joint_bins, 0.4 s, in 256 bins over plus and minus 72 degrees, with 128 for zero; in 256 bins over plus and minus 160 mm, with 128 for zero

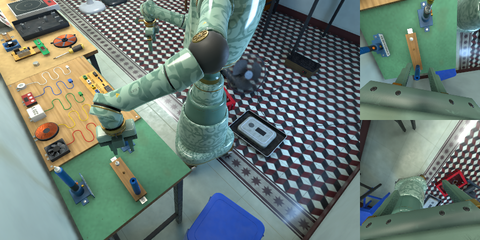R joints 4 -3 -4 108 51 -141 57, 355 -208 873, 0 0 -100, 0 -100 0, 110. L joints 14 95 -40 86 118 -72 -58, 308 617 996, 0 -1 -100, -94 -35 0, 44. Torso joints 444. Base. Camera 88 982 1625, 5 -62 -78, -100 -8 0

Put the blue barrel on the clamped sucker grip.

128 128 128 128 128 128 128 255 124 119 124 99 136 134 152 101 128 128 128 128
